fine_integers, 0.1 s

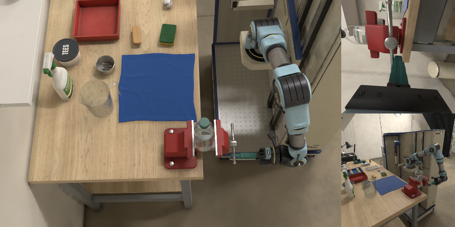R 626 -279 26, 0 -100 0, 1 0 -100, 0. Camera 1110 -424 1612, -39 -6 -92, 1 100 -6
62615,-27870,2581,193,22131,-22204,0

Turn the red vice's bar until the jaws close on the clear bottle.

62518,-27985,6993,116,22064,-22184,0
